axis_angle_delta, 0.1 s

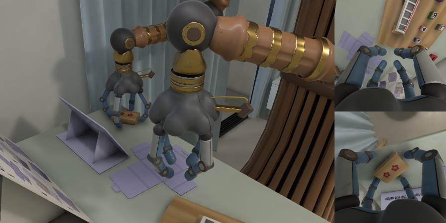R 613 -344 23, 0 0 -100, 73 68 0, 107, tips 0 -63 179, 63 0 179, 0 64 179, -64 0 179. L 719 136 180, 0 0 -100, -7 100 0, 38, tips 0 29 179, 28 0 178, 0 -28 178, -28 0 178. Camera 1006 492 568, -50 -71 -50, -83 55 4

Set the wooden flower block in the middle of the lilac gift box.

right position: 0.0 0.0 0.0; gripper: 9.9; thumb: 0.0 0.5 0.0; index: -0.5 0.0 0.0; middle: 0.0 -0.5 0.0; ring: 0.5 0.0 0.0
left position: 0.0 0.0 0.0; thumb: 0.0 0.0 0.0; index: 0.0 0.0 0.0; middle: 0.0 0.0 0.0; ring: 0.0 0.0 0.0
